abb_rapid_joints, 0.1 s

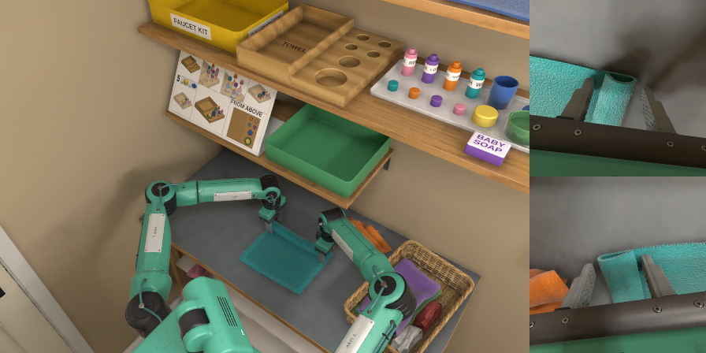R joints 106 5 -117 71 -65 68 -33, 670 40 17, 3 6 -100, -100 -3 -3, 58. L joints 98 44 -103 88 -82 79 -46, 665 268 19, 4 -7 -100, 100 3 3, 58. Torso joints 491. Base. Camera -167 -389 1362, 54 45 -71, 61 -79 -4
T_ROB_R: MoveAbsJ [106.0,4.9,-117.2,71.0,-65.1,68.1,-33.3], vmax, fine, tool0;
T_ROB_R: g_MoveTo 58.1;
T_ROB_L: MoveAbsJ [98.4,44.1,-102.9,87.7,-82.5,79.0,-45.8], vmax, fine, tool0;
T_ROB_L: g_MoveTo 58.1;
Set_torso [491.4];
Set_base [0.0,0.0,0.0];

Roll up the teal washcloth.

T_ROB_R: MoveAbsJ [106.3,4.8,-117.4,71.4,-65.4,68.0,-32.8], vmax, fine, tool0;
T_ROB_R: g_MoveTo 54.1;
T_ROB_L: MoveAbsJ [98.4,44.2,-102.8,87.9,-82.4,79.1,-45.7], vmax, fine, tool0;
T_ROB_L: g_MoveTo 54.1;
Set_base [0.0,-0.1,0.0];
